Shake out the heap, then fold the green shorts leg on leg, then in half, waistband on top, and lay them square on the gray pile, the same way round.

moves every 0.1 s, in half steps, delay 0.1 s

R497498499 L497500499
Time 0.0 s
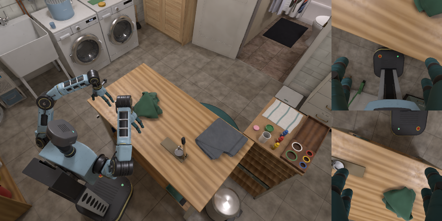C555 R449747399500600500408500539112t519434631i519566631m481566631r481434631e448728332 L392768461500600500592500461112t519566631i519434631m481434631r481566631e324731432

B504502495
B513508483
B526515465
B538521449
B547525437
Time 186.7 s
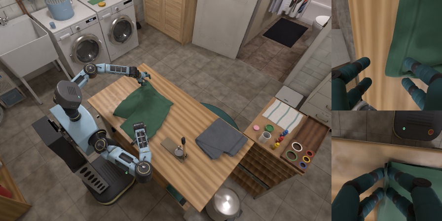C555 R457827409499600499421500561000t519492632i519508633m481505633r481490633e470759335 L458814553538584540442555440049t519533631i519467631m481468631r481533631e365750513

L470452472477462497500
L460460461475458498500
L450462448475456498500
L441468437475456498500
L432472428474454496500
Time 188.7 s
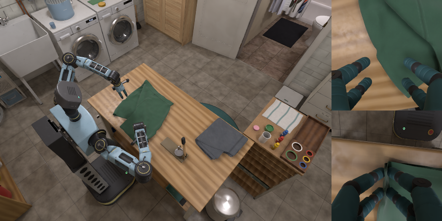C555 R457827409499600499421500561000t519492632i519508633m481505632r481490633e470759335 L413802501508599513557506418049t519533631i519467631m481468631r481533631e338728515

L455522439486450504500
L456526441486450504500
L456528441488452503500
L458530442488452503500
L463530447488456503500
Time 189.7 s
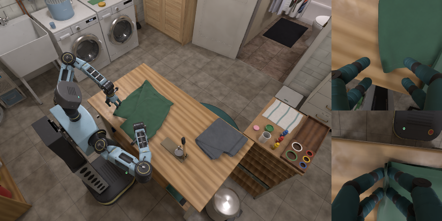C555 R457827409499600499421500561000t519492632i519508633m481505632r481490633e470759335 L400812482500600501592500461049t519533631i519467631m481468631r481533631e337726514

L497502497
hold
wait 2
L497512499
L496526502
L497548503
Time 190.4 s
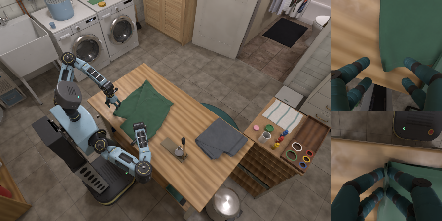C555 R457827409499600500421500561000t519492632i519508633m481505632r481490633e470759335 L399813482500600500592500462049t519533631i519467631m481468631r481533631e338727515

L495560504
L495560504
L496550502
L496530502
L496514500499500498500
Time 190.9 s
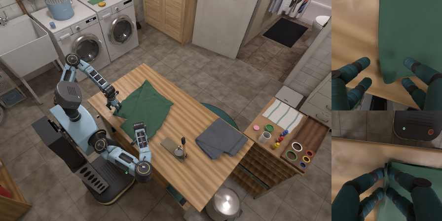C555 R457827409499600499421500561000t519492632i519508633m481505632r481490633e470759335 L399823483500600500592500461049t519533631i519467631m481468631r481533631e342731516

hold
L497500499
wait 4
L498500501
L498504501
L498506501
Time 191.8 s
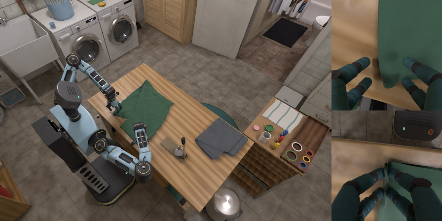C555 R457827409499600499421500561000t519492632i519508633m481505632r481490633e470759335 L399825483500600500592500461049t519533631i519467631m481468631r481533631e342732517

L497510499
L497512499e503516507
L497512499e502524510
L498512501e500526511
L497512499500500500500
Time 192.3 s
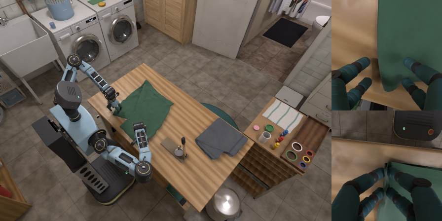C555 R457827409499600500421500561000t519492632i519508633m481505632r481490633e470759335 L399827483500600500592500461049t519533631i519467631m481468631r481533631e343734517

L497512499
L497512499
L497512499
L498510501
hold
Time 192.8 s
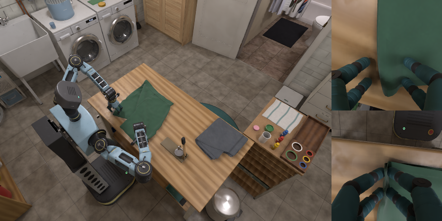C555 R457827409499600500421500561000t519492632i519508633m481505632r481490633e470759335 L399830483500600500592500461049t519533631i519467631m481468631r481533631e343736518

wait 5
L498502501t500500499
Lr500499500
hold
hold
Lt500495500i500505500m500505500r500495500
hold
Li500505500m500505500r500495500
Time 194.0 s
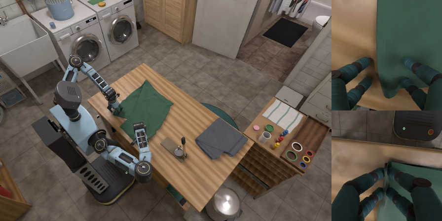C555 R457827409499600500421500561000t519492632i519508633m481505632r481490633e470759335 L399831483500600500592500461048t519532630i519468631m481468631r481532631e343737519

L497500499t500496501i500505500m500505500r500495500
Lt500496501i500505500m500505500r500495500
Lt500496500i500505500m500505500r500495500
Lt500494500i500505500m500505500r500495500
Lt500494500i500505500m500505500r500495500
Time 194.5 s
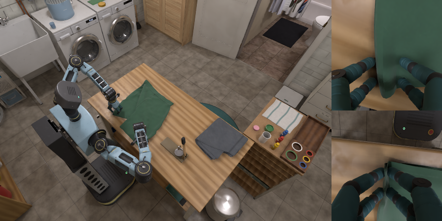C555 R457827409499600500421500561000t519492632i519508633m481505632r481490633e470759335 L399831483500600500592500461035t519526631i519475631m481476631r481526631e343737519

Lt500495500i500505500m500505500r500495500
Lt500494500i500505500m500505500r500495500
Lt500494500i500505500m500505500r500495500
Lt500494500i500505500m500505500r500495500
Lt500494500i500505500m500505500r500495500
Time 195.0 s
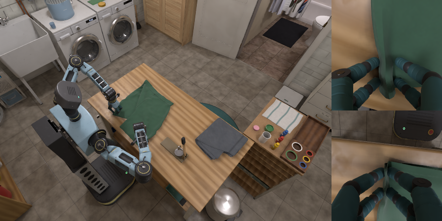C555 R457827409499600500421500561000t519492632i519508633m481505632r481490633e470759335 L399831483500600500592500461021t519519632i519482631m481483631r481519631e343737518

Lt500494499i500505500m500505500r500495500
Lt500493499i500505500m500505500r500495500
Lt500494500i500505500m500505500r500494500
Lt500495500i500505500m500505500r500494500
Lt500494500i500506500m500506500r500494500
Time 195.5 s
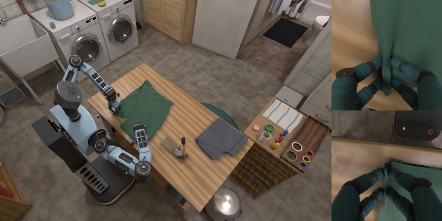C555 R457827409499600500421500561000t519492632i519508633m481505632r481490633e470759335 L399831483500600500592500461007t519512631i519488631m481489631r481513631e343737518

Lt500498499i500506499m500507499r500493499
Li500507499m500506499r500497499
Li500508499m500503499
Li500508499m500503498
Li500504498m500505498r500495498
Lt500487494i500517490m500520490r500481491
Lt500478489i500529481m500532481r500469482
Lt500474485i500536473m500537473r500462474
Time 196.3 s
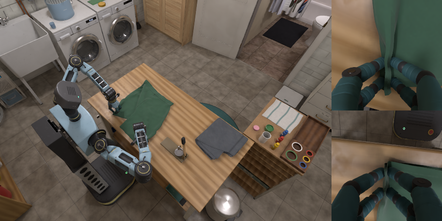C555 R457827409499600500421500561000t519492632i519508633m481505632r481490633e470759335 L399831483500600500592500461001t519511631i519494632m481492632r481511632e343737518

hold
Li500534474m500534475
Lr500464475
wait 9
L498494501
L496486502500502500500
L495472502
L492460501500504500500
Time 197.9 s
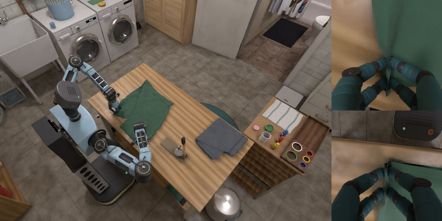C555 R457827409499600499421500561000t519492632i519508633m481505632r481490633e470759335 L399830483500600500592500461000t519510631i519495631m481495631r481510631e342736518

L486452504501504502500
L483450506501506502500
L478454510501508502500
L475464512500510500500
L469476514500512500500
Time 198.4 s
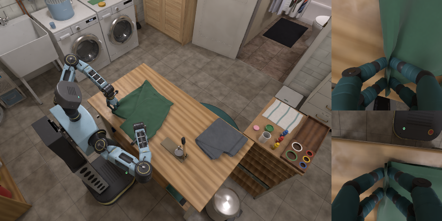C555 R457827409499600500421500561000t519492632i519508633m481505632r481490633e470759335 L397821484500600500591500458000t519510631i519495631m481495631r481510631e337733518

L464484517500514500500
L456488520500516500500
L449490523500516500500e431528507
L444490526501516502500e421544510
L440492527501516502500e417554507
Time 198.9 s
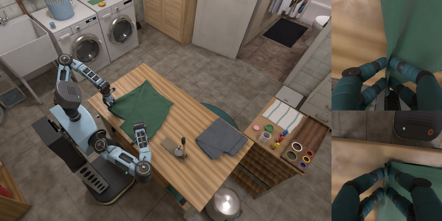C555 R457827409499600500421500561000t519492632i519508633m481505632r481490633e470759335 L388817488500600500586500448000t519510631i519495631m481495631r481510631e321737520

L439494530501516502500e414550499
L440496527501516502500e416550494
L442498526501516502500e423550489
L445502525501518502500
L451506527501518502500
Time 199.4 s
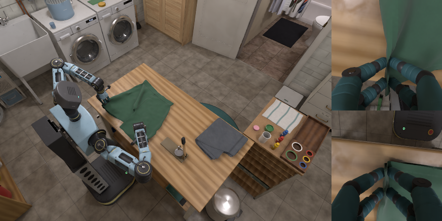C555 R457827409499600500421500561000t519492632i519508633m481505632r481490633e470759335 L378816494500600500580500440000t519510631i519495631m481495631r481510631e307746519

L453512528501518502500
L456516529501518502500
L457522531502518499500
L459526530502518499500
L461530531502516499500
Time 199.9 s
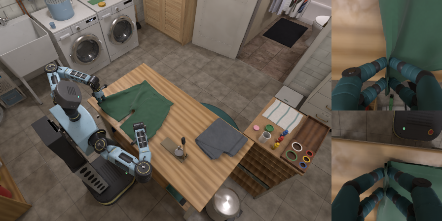C555 R457827409499600499421500561000t519492632i519508633m481505632r481490633e470759335 L368819500500600500571500430000t519510631i519495631m481495631r481510631e294755515

L465530529501516502500
L470530525501514502500
L476524520501510502500
L482518515500508500500
L488510508
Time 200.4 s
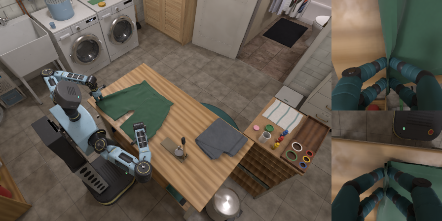C555 R457827409499600499421500561000t519492632i519508633m481505632r481490633e470759335 L361825506500600500563500423000t519510631i519495631m481495631r481510631e285761509

hold
hold
L499500498503500501500
hold
hold
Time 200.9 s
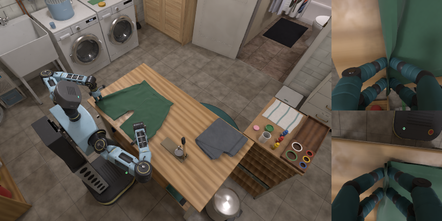C555 R457827409499600499421500561000t519492632i519508633m481505632r481490633e470759335 L361826507500600500562500422000t519510631i519495631m481495631r481510631e285762509

L497498499
hold
hold
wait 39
R497500497 L499500498498500501500
R496500495498500501500 L497500497
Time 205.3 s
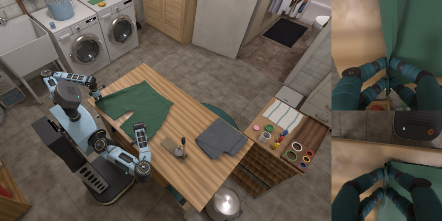C555 R457827409499600499421500561000t519492632i519508633m481505632r481490633e470759335 L360826507499600501562501422000t519510631i519495631m481495630r481510631e285762509

R494500492496500502500 L493500494496500502500
R491500491495500504500 L490500492495500504500
R490500487494500505500 L486500489493500508500
R489500485493500508500 L485502487491500509500
R489500485491500509500 L485502487491500509500
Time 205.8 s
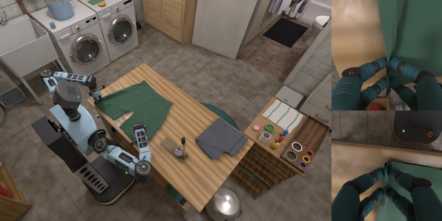C555 R456827408497600497421500561000t519492632i519508633m481505632r481490633e470759335 L359826506497600498562500422000t519510631i519495631m481495630r481510631e285762509

R489500485491500509500 L483502488491500509500
R489502485491500509500 L483502486491502509500
R486502484491500509500 L483502486491502509500
R486502484491500509500 L483502486491500509500
R486502484491500509500 L483502488491500509500
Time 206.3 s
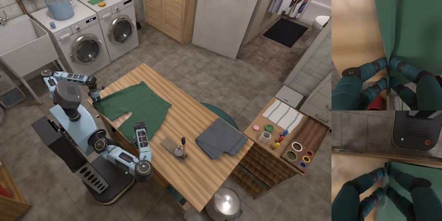C555 R453827405491599490421499561000t519492632i519508633m481505632r481490633e470759336 L356827503491599491562498421000t519510631i519495631m481495630r481510631e285762509

R489502485493500508500 L486502489493500508500
R490502487494500505500 L487502491493500508500
R493500490495500504500 L490502492
R494500492495500504500 L492500493495500504500
L493500494
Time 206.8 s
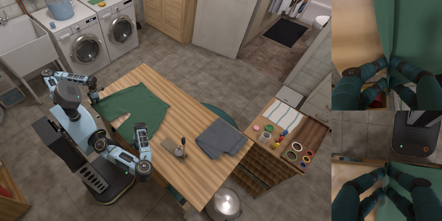C555 R451828402487598486421498561000t519492632i519508633m481505633r481490633e470759336 L353827501486598486562498422000t519510631i519495631m481495630r481510631e286762509

hold
hold
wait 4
R501500497
hold
hold
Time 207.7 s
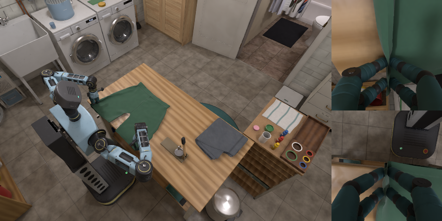C555 R451828402485598485421498561000t519492632i519508633m481505633r481490633e471759336 L353827501485598484562497422000t519510631i519495631m481495630r481510631e285762509

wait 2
Lt500479488i500530479m500529480r500468479
Lt500497497i500507494m500507494r500489493
Lt500519500i500479500m500478500r500517499
Lt500526501i500468501m500468501r500527500
Lt500527501i500466501m500466501r500530500
Lt500513500i500481500m500481500r500517500
